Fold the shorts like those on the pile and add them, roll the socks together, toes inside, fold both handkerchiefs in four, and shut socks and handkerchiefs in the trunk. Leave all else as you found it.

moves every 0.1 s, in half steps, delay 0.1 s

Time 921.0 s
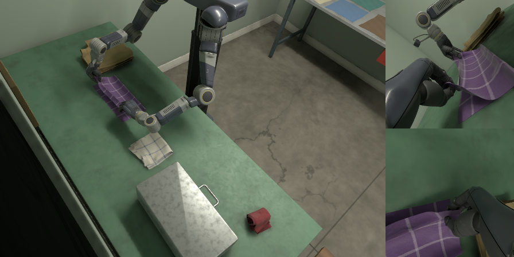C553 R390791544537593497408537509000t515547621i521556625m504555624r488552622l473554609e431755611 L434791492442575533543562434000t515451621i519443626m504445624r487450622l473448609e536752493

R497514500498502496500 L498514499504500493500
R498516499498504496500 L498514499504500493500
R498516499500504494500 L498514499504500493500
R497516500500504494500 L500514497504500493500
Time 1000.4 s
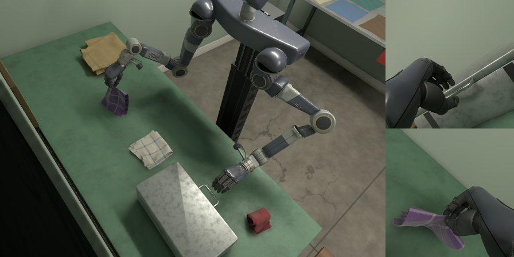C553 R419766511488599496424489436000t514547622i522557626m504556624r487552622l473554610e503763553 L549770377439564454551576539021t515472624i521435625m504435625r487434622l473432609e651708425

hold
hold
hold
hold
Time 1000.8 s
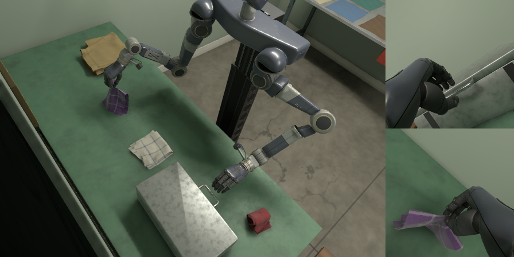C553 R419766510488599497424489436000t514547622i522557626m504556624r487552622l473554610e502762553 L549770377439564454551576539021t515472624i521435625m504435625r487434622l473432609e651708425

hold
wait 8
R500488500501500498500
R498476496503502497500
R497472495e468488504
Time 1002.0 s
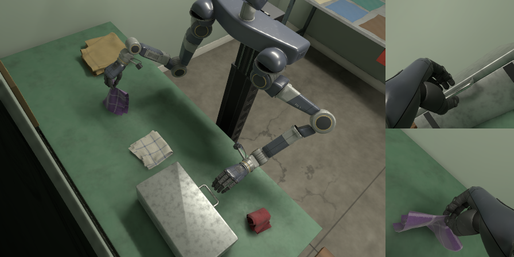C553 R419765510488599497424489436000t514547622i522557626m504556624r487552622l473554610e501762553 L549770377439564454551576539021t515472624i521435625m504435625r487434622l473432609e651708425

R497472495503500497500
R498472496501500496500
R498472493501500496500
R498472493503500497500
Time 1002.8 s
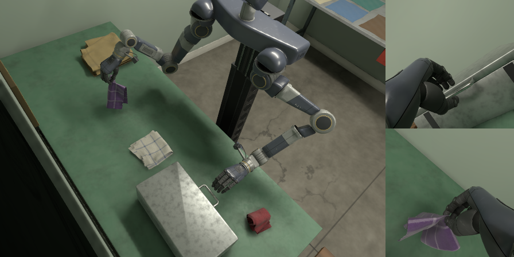C553 R418753507493600501423495436000t514547622i522557626m504556624r487552622l473554610e488756552 L549770377439564454551576539021t515472624i521435625m504435625r487434622l473432609e651708425

R500494500
hold
hold
hold
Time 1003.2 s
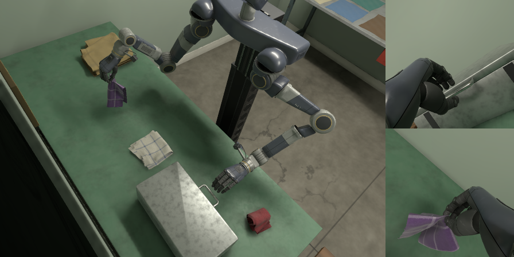C553 R417751506494600502423497436000t514547622i522557626m504556624r487552622l473554610e486755551 L549770377439564454551576539021t515472624i521435625m504435625r487434622l473432609e651708425

hold
hold
hold
hold
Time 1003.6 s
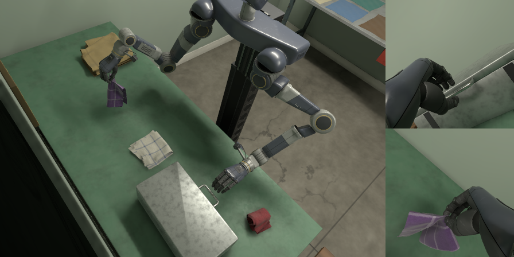C553 R417751506494600502423497436000t514547622i522557626m504556624r487552622l473554610e486755551 L549770377439564454551576539021t515472624i521435625m504435625r487434622l473432609e651708425

hold
hold
hold
hold
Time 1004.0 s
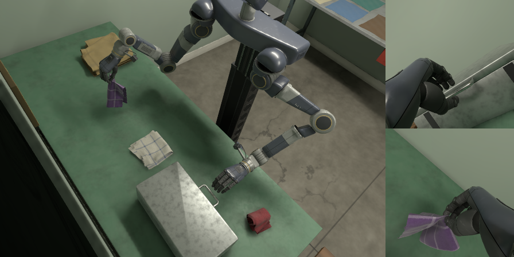C553 R417751506494600502423497436000t514547622i522557626m504556624r487552622l473554610e486755551 L549770377439564454551576539021t515472624i521435625m504435625r487434622l473432609e651708425

hold
hold
hold
hold
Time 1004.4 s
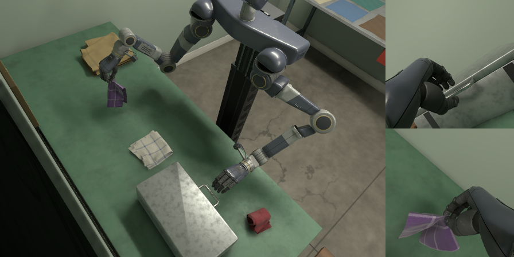C553 R417751506494600502423497436000t514547622i522557626m504556624r487552622l473554610e486755551 L549770377439564454551576539021t515472624i521435625m504435625r487434622l473432609e651708425

hold
R502496504
R502488510497502500500
R503478515
R504474517496500499500
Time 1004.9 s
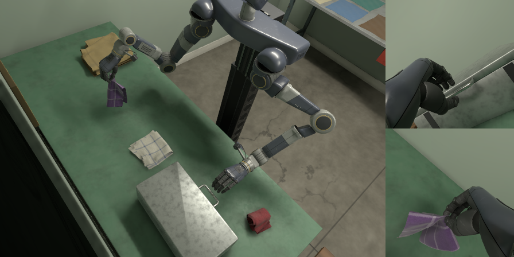C553 R418750507494600501423496437000t514547622i522557626m504556624r487552622l473554610e485755551 L549770377439564454551576539021t515472624i521435625m504435625r487434622l473432609e651708425

R504472517
R504474517496500499500
R504474517494500501500
R504472517
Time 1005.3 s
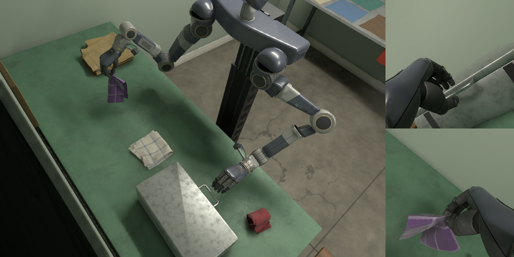C553 R418745510495600498423495437000t514547622i522557626m504556624r487552622l473554610e483753552 L549770377439564454551576539021t515472624i521435625m504435625r487434622l473432609e651708425

R503474515497500500500
R502484510
hold
hold
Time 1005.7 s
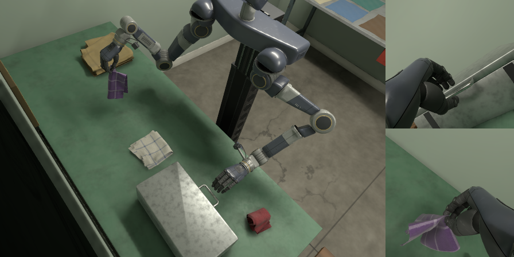C553 R419740513494600496423493437000t514547622i522557626m504556624r487552622l473554610e481752553 L549770378439564454551576539021t515472624i521435625m504435625r487434622l473432609e651708425

hold
hold
L500498503
hold
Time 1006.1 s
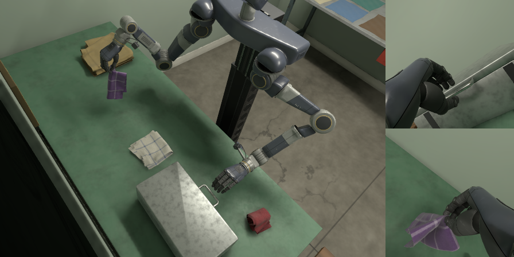C553 R419740513494600496423493437000t514547622i522557626m504556624r487552622l473554610e481752553 L549770377439564454551576539021t515472624i521435625m504435625r487434622l473432609e651708425

L499498504 B500501500
L498498506 B500502500
L499500504 B500503500
L498500506 B500504500
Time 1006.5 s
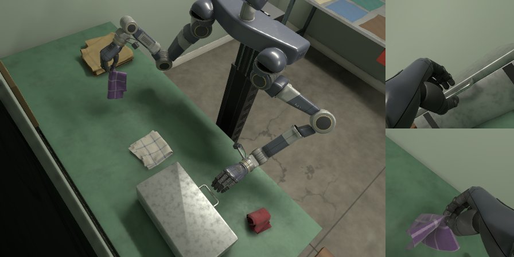C553 R419740513494600496423493437000t514547622i522557626m504556624r487552622l473554610e481752552 L548770378439564454551576539021t515472624i521435625m504435625r487434622l473432609e651708425

L496500507 B500504500
L495498509 B500505500
L494498510 B500506500
L494498510 B500506500
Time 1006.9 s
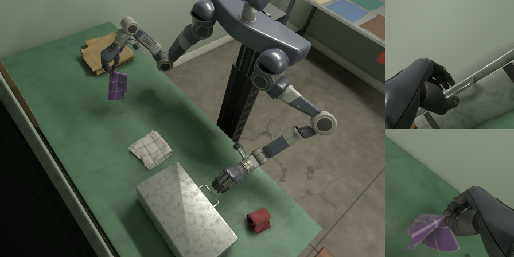C553 R420740511494600496423493437000t514547622i522557626m504556624r487552622l473554610e482752551 L549770378439564454551576539021t515472624i521435625m504435625r487434622l473432609e652709424

L494500510 B500506500
L493498512 B500507500
L491498514 B500508500
L491500514 B500509500
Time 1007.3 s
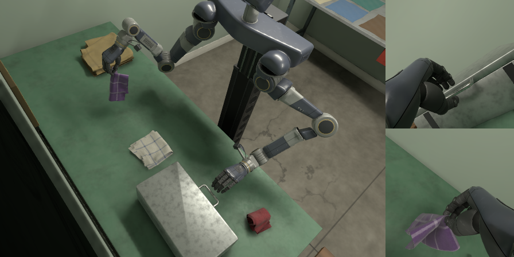C553 R422740509494600496423493437000t514547622i522557626m504556624r487552622l473554610e484752549 L549770378439565454552576539021t515472624i521435625m504435625r487434622l473432609e654711423

L492500516 B501510500
L490498518 B501510500
L489498517 B500510500
L487500518 B500511500
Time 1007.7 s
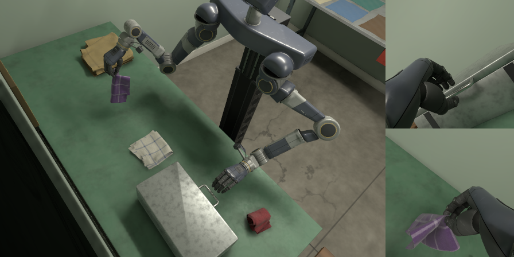C553 R424740505494600496423493437000t514547622i522557626m504556624r487552622l473554610e487752545 L549770377439564454551576539021t515472624i521435625m504435625r487434622l473432609e657713420

L488498521 B500512500
L486498520 B500512500
L486500520 B500512500
L485500521 B500513500
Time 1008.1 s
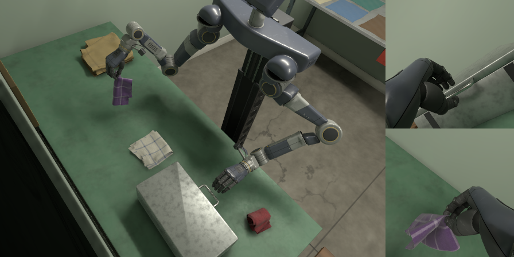C553 R428740502494600496423493437000t514547622i522557626m504556624r487552622l473554610e490752542 L549770377439564454551576539021t515472624i521435625m504435625r487434622l473432609e659716417

L485498521 B500514500
L484500523 B500514500
L484500523 B500514500
L482498524e494524510 B500515500
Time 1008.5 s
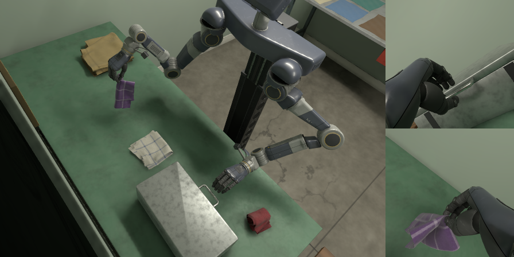C553 R431740497494600496423493437000t514547622i522557626m504556624r487552622l473554610e494752537 L549770377439565454552576539021t515472624i521435625m504435625r487434622l473432609e662720414

L482498524 B501515500
L485498524 B501515499
R502500501 L482500524 B500516499
L481500526 B500516500
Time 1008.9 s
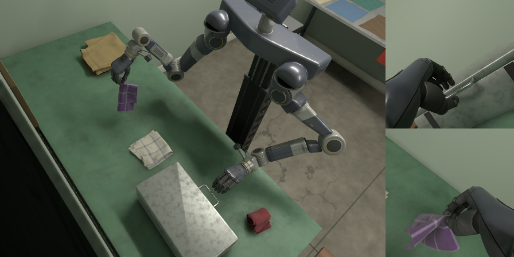C553 R435740492494600496423493437000t514547622i522557626m504556624r487552622l473554610e498752532 L549770377439564454552576539021t515472624i521435625m504435625r487434622l473432609e665724410

L483498527 B500516501
L483498527 B500517500
L481500526 B500517500
L481500526 B501517500
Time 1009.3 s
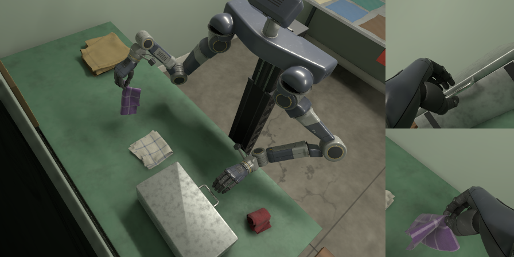C553 R440740487494600496423493437000t514547622i522557626m504556624r487552622l473554610e503752526 L549770377439564454552576539021t515472624i521435625m504435625r487434622l473432609e667729406

L480498527 B501517500
L480498527 B500517499
L480500527 B500517500
L481498529e484528513 B500517500
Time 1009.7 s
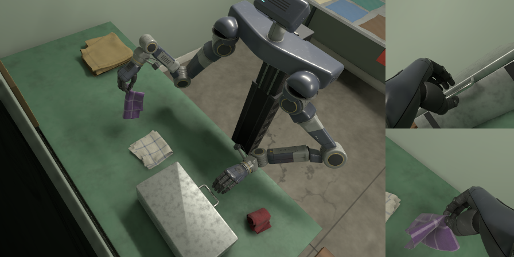C553 R445740481494600496423493437000t514547622i522557626m504556624r487552622l473554610e507752521 L549770377438564455552576539021t515472624i521435625m504435625r487434622l473432609e669734401

L480498527e484528513 B500518500
L481500526e482524506 B500518500
L481500526e479520501 B500517500
L481498526e473514488 B500517500
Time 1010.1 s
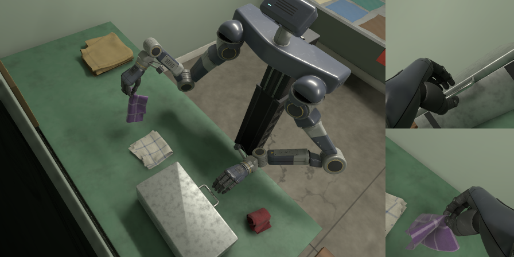C553 R450740475494600496423493437000t514547622i522557626m504556624r487552622l473554610e512752515 L549770377438564455552577539021t515472624i521435625m504435625r487434622l473432609e670739397

L478498529e468508473 B501517500
L481500529e466508475 B501517500
L481500526 B500517500
L481500526 B500517500
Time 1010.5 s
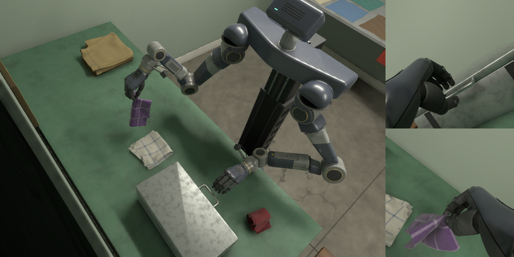C553 R454740469494600496423493437000t514547622i522557626m504556624r487552622l473554610e517752509 L549770377438564455552577539021t515472624i521435625m504435625r487434622l473432609e668742387

L483498527 B500517500
L483498527 B500517500
L482500524 B500516500
L482500524 B500516500
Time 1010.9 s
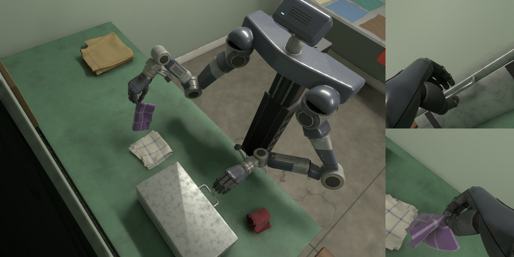C553 R459740463494600496423493437000t514547622i522557626m504556624r487552622l473554610e522752503 L550770377438564455552577539021t515472624i521435625m504435625r487434622l473432609e668746383

L482498524 B500516500
L482498524 B501515499
L484500523 B501514499
L484500523 B500514500
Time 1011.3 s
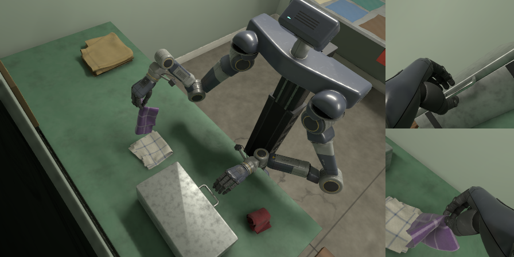C553 R463740458494600496423493437000t514547622i522557626m504556624r487552622l473554610e526752498 L550770376438564455552577538021t515472624i521435625m504435625r487434622l473432609e668751380

L484498523 B500515501
L486498523 B500514500
L489500519 B500513500
L486500520e485516524 B500513500
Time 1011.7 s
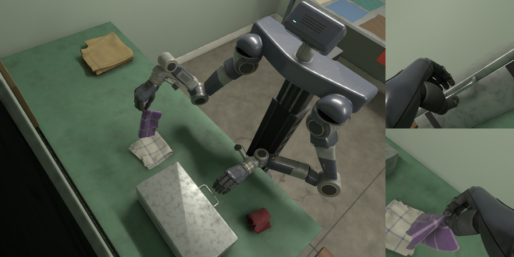C553 R467740453494600496423493437000t514547622i522557626m504556624r487552622l473554610e530752493 L550770376438564455552577538021t515472624i521435625m504435625r487434622l473432609e668754378

L486498520 B500513500
L487498518 B500512500
L489500517 B500511500
L489500517 B501510500
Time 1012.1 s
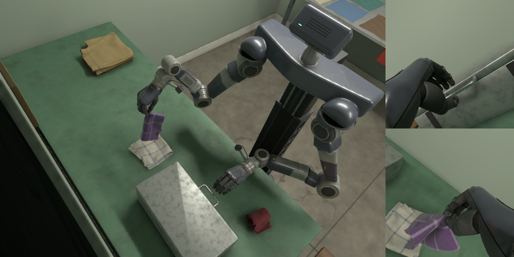C553 R471740449494600496423493437000t514547622i522557626m504556624r487552622l473554610e533752489 L550770376438564455552577538021t515472624i521435625m504435625r487434622l473432609e668757378

L489498517 B501510500
L490498515 B500510500
L491500514 B500509500
L494498513 B500508500
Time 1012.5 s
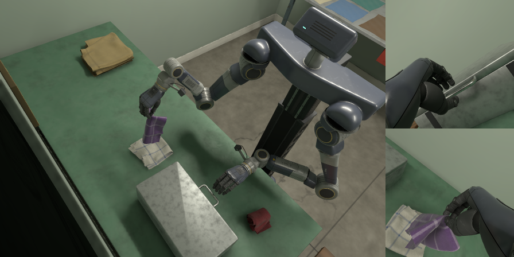C553 R473740445495600496423493437000t514547622i522557626m504556624r487552622l473554610e536752485 L550770376438564455552577538021t515472624i521435625m504435625r487434622l473432609e668759377

L494498513 B500507500
L493500512 B500507499
L494500511 B500507500
L495498509 B500506500
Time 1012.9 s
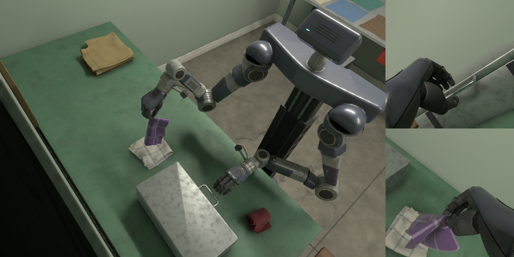C553 R475740443494600496422493437000t514547622i522557626m504556624r487552622l473554610e538752482 L550770376438564455552577538021t515472624i521435625m504435625r487434622l473432609e668761377

L498498506 B500505500
L496500507 B500504500
L496500507 B500504500
L498498506 B500503500
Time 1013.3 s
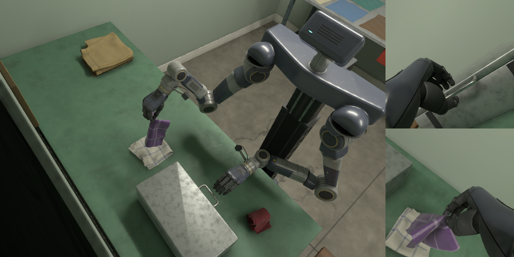C553 R477740441494600496423493437000t514547622i522557626m504556624r487552622l473554610e540752481 L550770376438564455552577538021t515472624i521435625m504435625r487434622l473432609e668762377

L500498503 B500502500
hold
L500500503 B500501500
hold
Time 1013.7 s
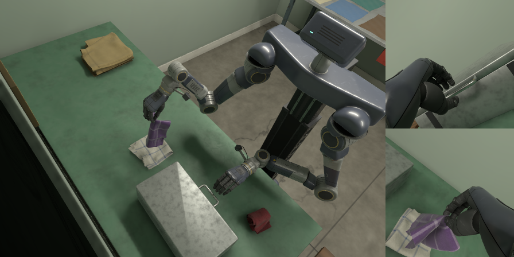C553 R478740440494600496423493437000t514547622i522557626m504556624r487552622l473554610e540752480 L550770376438564455552577538021t515472624i521435625m504435625r487434622l473432609e668762377

hold
hold
hold
hold
